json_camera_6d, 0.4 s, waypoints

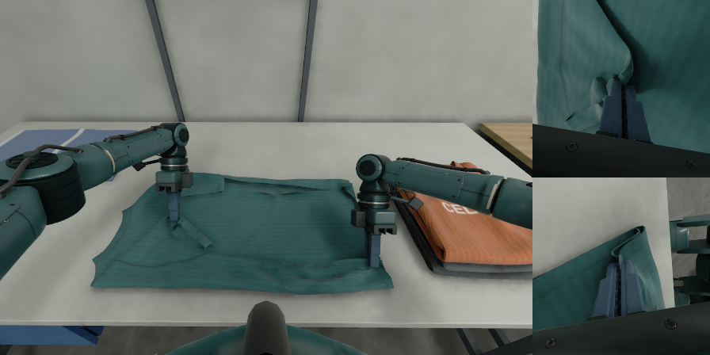R 240 187 527, -1 100 3, 0 3 -100, 3. L -240 100 612, -3 99 12, 0 -12 99, 2. Base. Head 0 42. Camera 1335, 0 -74 -67
{"right": {"position": [0.240, 0.187, 0.527], "rotation": [1.000, 0.008, 0.002, 0.002, 0.033, -0.999], "gripper": 0.003}, "left": {"position": [-0.240, 0.100, 0.612], "rotation": [-1.000, -0.028, -0.004, 0.000, -0.124, 0.992], "gripper": 0.002}, "base": [0.000, 0.000, 0.000], "head": [0.000, 0.731]}

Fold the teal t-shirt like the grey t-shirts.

{"right": {"position": [0.240, 0.185, 0.526], "rotation": [1.000, 0.008, 0.002, 0.002, 0.068, -0.998], "gripper": 0.013}, "left": {"position": [-0.240, 0.099, 0.613], "rotation": [-1.000, -0.027, -0.005, 0.000, -0.159, 0.987], "gripper": 0.017}, "base": [0.000, 0.000, 0.000], "head": [0.000, 0.729]}
